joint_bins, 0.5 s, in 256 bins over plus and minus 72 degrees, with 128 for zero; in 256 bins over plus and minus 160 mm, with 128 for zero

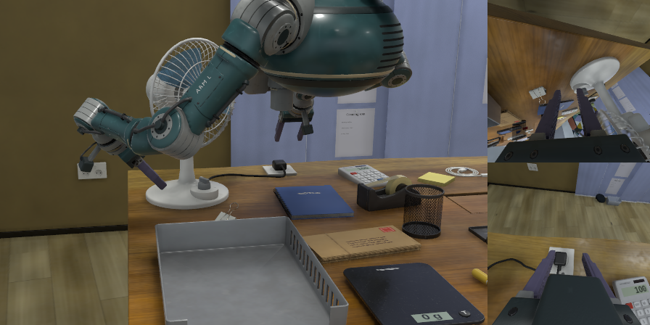R joints -10 59 -25 125 1 -83 93, 304 -375 109, 49 -49 -73, -71 -71 0, 54. L joints 26 24 -13 75 71 -96 -107, 342 128 104, -8 -68 -73, 90 -36 24, 31. Torso joints 595. Camera -580 1114 519, 55 -79 -27, -82 -57 0

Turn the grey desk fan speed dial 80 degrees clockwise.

128 128 128 128 128 128 128 172 126 112 133 104 137 137 135 99 128
